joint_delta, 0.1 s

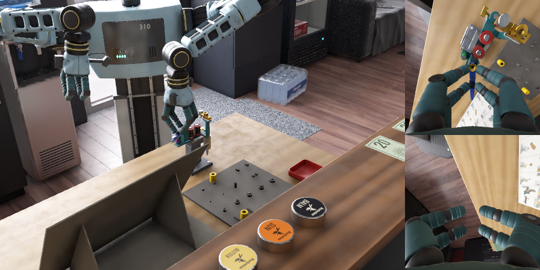R joints 117 41 -96 108 -75 104 -130, 429 -173 1120, 5 -20 -98, 96 26 0, 18, tips 19 -17 109, 19 17 109, -19 17 109, -19 -17 109. L joints 126 34 -126 122 -71 64 134, 381 111 984, 0 0 -100, 50 86 0, 7, tips 18 12 130, 19 -12 131, -19 -11 131, -19 12 131. Torso joints 713. Base. Camera 1593 21 1639, -86 11 -49, 14 99 -3

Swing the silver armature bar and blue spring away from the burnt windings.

R500499500500500500500500t500500500i500500500m500500500r500500500 L480497519497492515353493t500493497i499512495m499514493r499485493 B500500500
